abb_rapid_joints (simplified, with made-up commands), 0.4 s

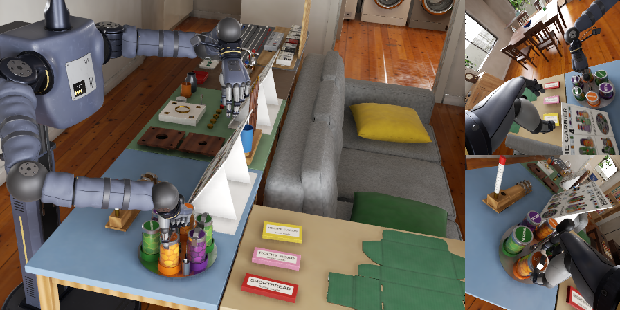R joints 59 45 -72 81 105 -68 -75, 515 -190 118, 0 0 -100, -17 99 0, 36, tips 16 11 125, 16 80 125, 7 45 63, -10 43 56, -22 41 51. L joints 85 35 -61 95 85 -79 4, 562 75 414, 0 0 -100, -58 82 0, 66, tips 15 -6 124, 24 -87 125, 6 -88 125, -10 -40 66, -21 -39 60. Torso joints 770. Base. Camera 1057 -1274 1034, -29 83 -48, 93 36 7
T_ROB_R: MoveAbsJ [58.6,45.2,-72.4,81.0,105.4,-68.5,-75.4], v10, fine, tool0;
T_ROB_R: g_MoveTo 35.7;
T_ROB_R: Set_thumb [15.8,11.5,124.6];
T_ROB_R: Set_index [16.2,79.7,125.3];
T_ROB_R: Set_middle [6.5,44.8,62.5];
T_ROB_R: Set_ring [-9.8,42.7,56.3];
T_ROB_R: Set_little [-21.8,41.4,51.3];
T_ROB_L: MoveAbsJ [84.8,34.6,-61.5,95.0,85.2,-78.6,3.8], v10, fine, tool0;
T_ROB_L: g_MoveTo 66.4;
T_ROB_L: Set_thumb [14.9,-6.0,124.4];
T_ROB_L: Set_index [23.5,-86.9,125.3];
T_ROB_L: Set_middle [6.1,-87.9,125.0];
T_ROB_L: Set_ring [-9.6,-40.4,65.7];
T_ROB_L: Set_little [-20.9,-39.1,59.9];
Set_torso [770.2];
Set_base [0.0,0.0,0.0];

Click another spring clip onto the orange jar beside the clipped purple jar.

T_ROB_R: MoveAbsJ [58.4,45.1,-72.4,80.9,105.3,-68.4,-75.5], v10, fine, tool0;
T_ROB_R: g_MoveTo 20.5;
T_ROB_R: Set_thumb [17.7,40.7,118.4];
T_ROB_R: Set_index [18.3,52.2,118.7];
T_ROB_R: Set_middle [6.5,45.2,62.7];
T_ROB_R: Set_ring [-10.0,42.5,56.2];
T_ROB_R: Set_little [-21.4,41.4,51.2];
T_ROB_L: MoveAbsJ [84.7,34.7,-61.5,95.1,85.2,-78.6,3.8], v10, fine, tool0;
T_ROB_L: g_MoveTo 66.5;
T_ROB_L: Set_thumb [15.0,-6.1,124.4];
T_ROB_L: Set_index [23.5,-87.1,125.3];
T_ROB_L: Set_ring [-9.7,-39.9,65.1];
T_ROB_L: Set_little [-20.6,-39.1,60.1];
